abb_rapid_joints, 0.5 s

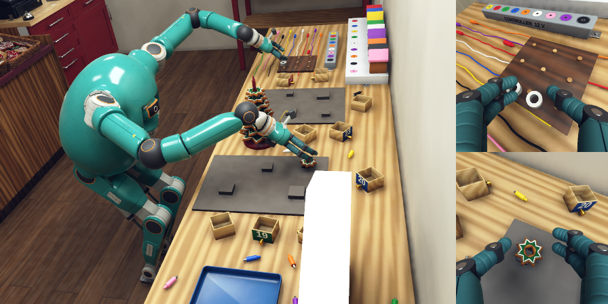R joints 95 61 -42 72 -114 59 -88, 787 -263 74, 70 20 -68, 41 -90 16, 55, tips 0 -37 145, 12 36 146, -12 36 147. L joints 92 101 -66 109 -131 70 -21, 602 522 64, 59 49 -64, 48 -85 -21, 39, tips 0 29 145, 12 -27 146, -12 -28 147. Torso joints 350. Base. Camera 920 -1399 866, -27 79 -56, 96 23 -14
T_ROB_R: MoveAbsJ [94.5,61.1,-42.4,72.2,-113.7,59.2,-88.3], vmax, fine, tool0;
T_ROB_R: g_MoveTo 55.4;
T_ROB_R: Set_thumb [0.0,-36.9,145.1];
T_ROB_R: Set_index [11.5,35.6,146.4];
T_ROB_R: Set_middle [-11.5,35.6,146.8];
T_ROB_L: MoveAbsJ [92.0,101.1,-65.6,108.6,-130.8,70.1,-21.5], vmax, fine, tool0;
T_ROB_L: g_MoveTo 39.0;
T_ROB_L: Set_thumb [0.0,28.6,145.3];
T_ROB_L: Set_index [11.5,-27.5,146.5];
T_ROB_L: Set_middle [-11.5,-27.5,146.7];
Set_torso [350.0];
Set_base [0.0,0.0,0.0];

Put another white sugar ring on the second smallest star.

T_ROB_R: g_MoveTo 55.8;
T_ROB_R: Set_thumb [0.0,-36.6,145.4];
T_ROB_R: Set_index [11.5,35.6,146.5];
T_ROB_R: Set_middle [-11.5,36.0,146.8];
T_ROB_L: MoveAbsJ [91.3,101.1,-65.8,108.5,-131.4,69.4,-21.0], vmax, fine, tool0;
T_ROB_L: g_MoveTo 39.6;
T_ROB_L: Set_thumb [0.0,28.9,145.3];
T_ROB_L: Set_index [11.5,-27.8,146.5];
T_ROB_L: Set_middle [-11.5,-27.9,146.8];
Set_base [0.0,-0.2,0.0];
